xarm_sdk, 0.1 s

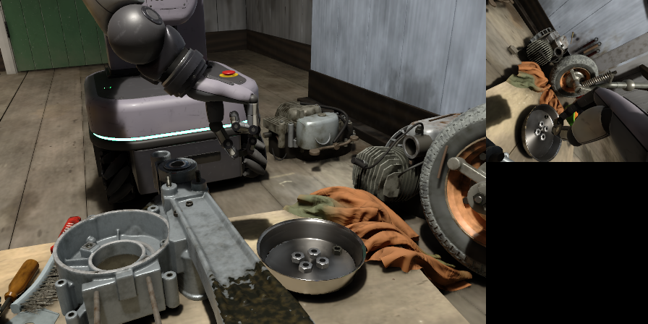R 570 3 249, 17 13 -98, 10 98 15, 4, tips 12 27 105, 13 49 105, 6 38 54, -9 36 48. Camera 1096 -178 465, -87 30 -39, 34 94 -4
arm.set_servo_cartesian([570.0, 3.1, 249.3, 171.2, 9.0, 173.0])
arm.set_gripper_position(39)
arm.move_thumb(12.0, 27.1, 104.5)
arm.move_index(13.2, 49.0, 105.3)
arm.move_middle(5.6, 37.7, 54.3)
arm.move_ring(-8.6, 35.7, 48.2)

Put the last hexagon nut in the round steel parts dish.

arm.set_servo_cartesian([584.4, 31.8, 248.9, 166.0, 12.2, 161.5])
arm.set_gripper_position(0)
arm.move_thumb(13.5, 33.7, 102.8)
arm.move_index(14.1, 43.0, 102.9)
arm.move_middle(5.6, 37.8, 54.3)
arm.move_ring(-8.6, 35.7, 48.1)
